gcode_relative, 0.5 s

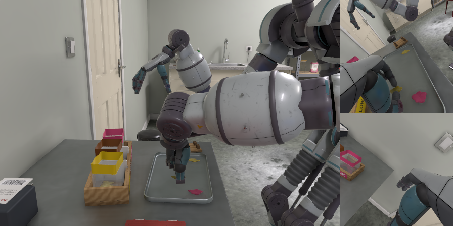R 667 -189 209, 0 0 -100, 100 0 0, 119, tips 21 -14 152, 30 130 154, 6 130 155. L 619 304 37, 0 -2 -100, -5 100 -2, 7, tips 24 -37 134, 27 -73 135, 9 -55 85. Base. Camera 713 1006 418, -10 -96 -26, -99 10 0

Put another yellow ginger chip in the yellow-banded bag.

T2 G91 G1 X50.4 Y-0.1 Z54.3 A0.0 B0.0 C0.0 S0.0
